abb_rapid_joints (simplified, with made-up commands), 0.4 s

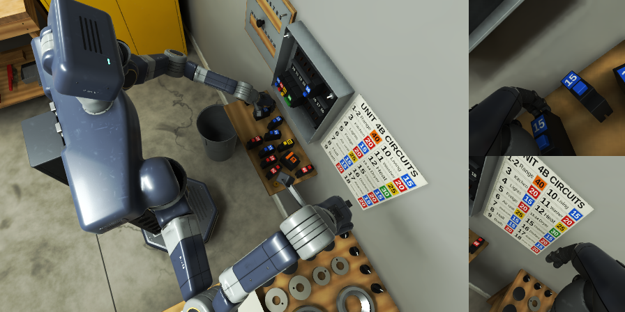R joints 89 93 -45 94 93 -97 7, 397 -439 1338, 0 0 -100, 100 0 0, 96, tips 15 -12 123, 24 105 124, 6 106 125, -10 40 66, -21 39 60. L joints 26 52 -85 68 24 -55 54, 603 100 902, 0 0 -100, -100 2 0, 70, tips 15 -6 124, 24 -90 125, 6 -90 125, -10 -40 63, -21 -39 57. Torso joints 716. Base. Camera 141 -443 1989, 20 34 -92, 90 -44 3
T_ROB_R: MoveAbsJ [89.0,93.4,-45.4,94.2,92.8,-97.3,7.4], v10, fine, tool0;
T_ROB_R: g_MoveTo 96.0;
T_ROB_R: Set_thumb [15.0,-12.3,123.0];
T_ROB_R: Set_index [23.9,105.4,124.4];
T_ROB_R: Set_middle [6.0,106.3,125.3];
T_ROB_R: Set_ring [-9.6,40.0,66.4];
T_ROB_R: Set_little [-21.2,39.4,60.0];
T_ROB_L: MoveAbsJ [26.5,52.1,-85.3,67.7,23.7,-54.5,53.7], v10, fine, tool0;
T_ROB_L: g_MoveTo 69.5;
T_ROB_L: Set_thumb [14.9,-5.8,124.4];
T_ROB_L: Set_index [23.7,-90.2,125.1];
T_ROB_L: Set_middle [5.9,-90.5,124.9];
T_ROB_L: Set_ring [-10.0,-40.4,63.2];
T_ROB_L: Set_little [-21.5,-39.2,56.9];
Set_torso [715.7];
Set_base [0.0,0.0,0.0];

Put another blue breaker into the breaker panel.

T_ROB_R: MoveAbsJ [89.0,93.5,-45.4,94.2,92.8,-97.3,7.4], v10, fine, tool0;
T_ROB_R: Set_thumb [14.9,-12.0,123.1];
T_ROB_R: Set_index [23.1,105.6,124.3];
T_ROB_R: Set_middle [5.9,106.3,125.3];
T_ROB_R: Set_ring [-9.7,40.1,66.3];
T_ROB_R: Set_little [-21.1,39.5,60.0];
T_ROB_L: MoveAbsJ [28.2,51.1,-86.0,70.2,20.6,-54.4,55.3], v30, fine, tool0;
T_ROB_L: g_MoveTo 54.4;
T_ROB_L: Set_thumb [16.8,-35.7,121.3];
T_ROB_L: Set_index [22.6,-74.6,125.1];
T_ROB_L: Set_middle [5.9,-76.9,123.9];
T_ROB_L: Set_ring [-10.0,-41.4,61.1];
T_ROB_L: Set_little [-21.4,-40.2,55.3];
